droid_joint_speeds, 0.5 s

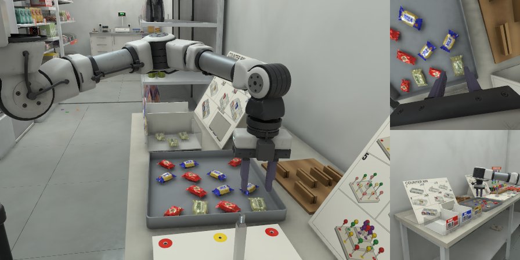R joints -21 99 92 104 81 86 34, 663 -255 912, -1 1 -100, 90 -44 -1, 41. Torso joints 620. Base. Camera 275 -707 1247, 44 83 -35, 89 -46 2

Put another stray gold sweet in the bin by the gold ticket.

[0.04, -0.02, 0.03, -0.03, 0.02, -0.01, 0.00, 0.63, 0.000, 0.000, 0.000, 0.000]
